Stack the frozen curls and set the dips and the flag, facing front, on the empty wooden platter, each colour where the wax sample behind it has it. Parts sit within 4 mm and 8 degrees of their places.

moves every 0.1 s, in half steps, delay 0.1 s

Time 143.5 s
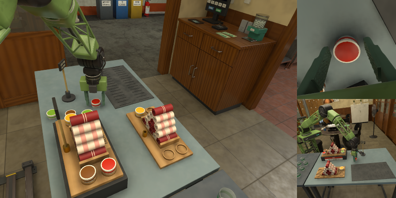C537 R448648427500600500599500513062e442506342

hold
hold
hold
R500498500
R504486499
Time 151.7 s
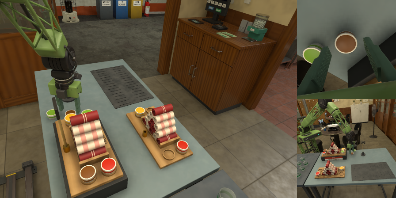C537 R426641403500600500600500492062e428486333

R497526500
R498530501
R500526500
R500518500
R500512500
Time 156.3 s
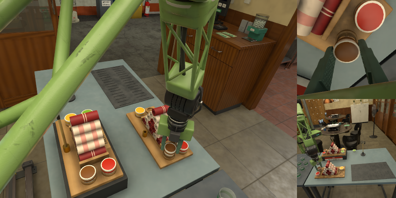C537 R531640360500600500598500481043e502478309

R501514502
R501516502
R500514500
R499510498
R500508500
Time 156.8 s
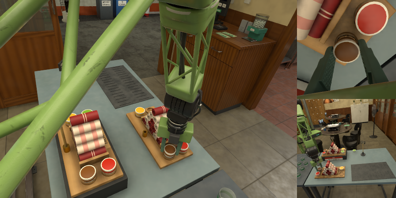C537 R531643360500600500598500481043e503480310

R500504500
R500502500500500500508
hold
hold
hold
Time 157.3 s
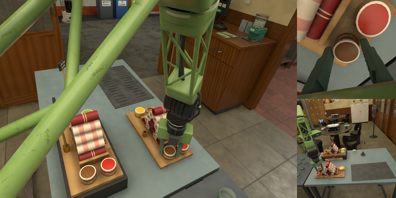C537 R531645360499600500598500481051e503481311

R500498500
R500486500
R496470501500500500511
R481452505
R462442513
R434446523
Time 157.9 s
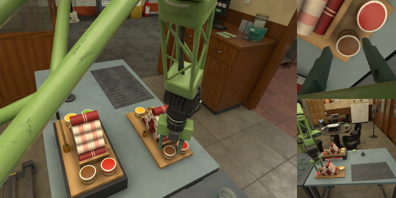C537 R529639360499600500598500481062e501476309

R413458529
R403464532
R400462532
R400462532500500500500
R401464534
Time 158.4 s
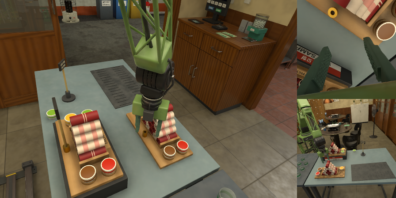C537 R504625369500600500598500481062e478465310

R401468534
R398472533
R397484535
R397494535
R395502536
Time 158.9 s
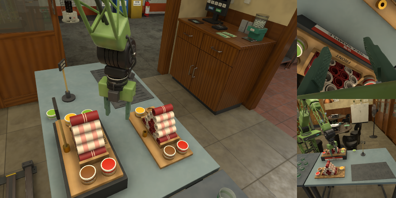C537 R478618378500600500598500481062e462461312

R394504534
R394508534
R397510535
R397514535
R397516535
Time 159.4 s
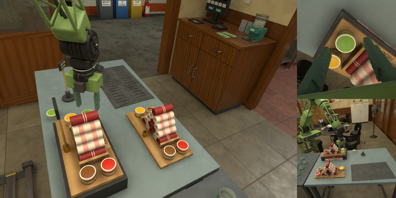C537 R449620387500600500598500481062e443464318

R398528533
R403542532
R409552530
R413554529
R423554526
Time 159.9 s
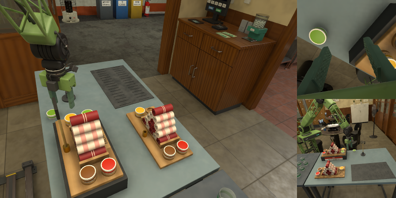C537 R420630397500600499598500481062e422477327

R435550522
R457536514
R475524507
R491512502
R498504501
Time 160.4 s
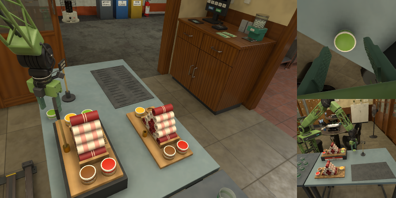C537 R407640401500600500598500481062e415485331

hold
hold
R501514502
R500528503
R500532503
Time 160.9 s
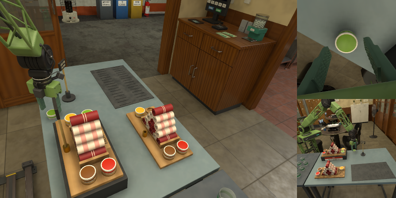C537 R407642402500600500598500481062e414486332

R500526500
R500518500
R500512500
hold
hold
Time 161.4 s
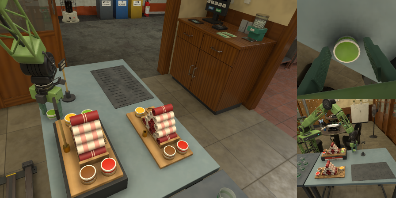C537 R407648402500600500598500481062e414491335

R500500500500500500479
hold
hold
hold
R500498500
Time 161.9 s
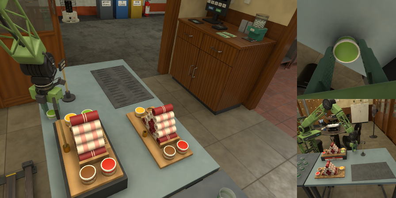C537 R407648402500600500598500481043e414491335

R504488502
R513474503
R538466505
R564464510
R585470516
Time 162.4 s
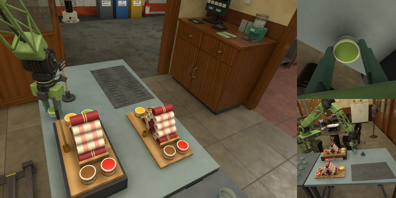C537 R411644402500600500598500481043e417488333

R596476517
R602482518
R602484518
R602486518
R603488517
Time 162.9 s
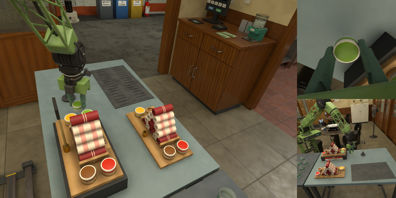C537 R437637407500600500598500481043e435485332

R605490518
R603492519
R603494519
R602494518
R602494518
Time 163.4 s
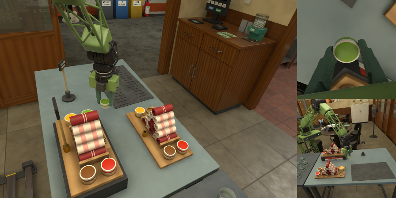C537 R468634413499600500598500481043e457489332

R602498518
R605498518
R605498518
R602500518
R599504517
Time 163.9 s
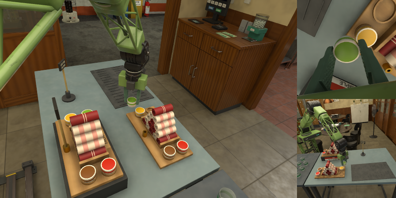C537 R494633417499600500598500481043e471495332

R584516514
R562528509
R535532508
R515524503
R506512501
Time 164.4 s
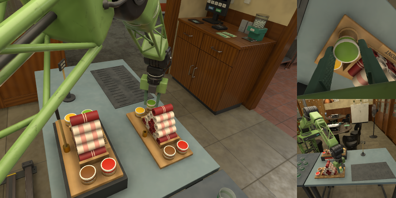C537 R514639420499600500598501481043e483506333

hold
R500500500
hold
hold
R500498500
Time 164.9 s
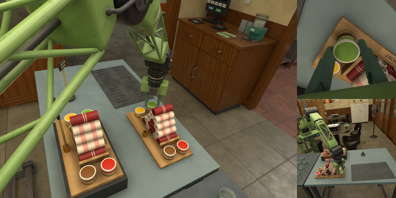C537 R514640420500600500598500481043e484507334

hold
R500498500
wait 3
R498506501
R498514501
R500518500
R500516500
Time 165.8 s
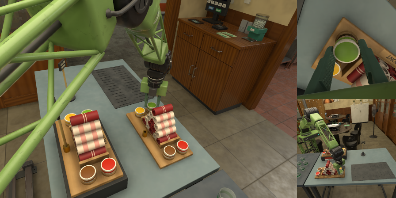C537 R514643421500600500598500481043e484509334

R500510500
R500508500
hold
R500502500500500500508
hold
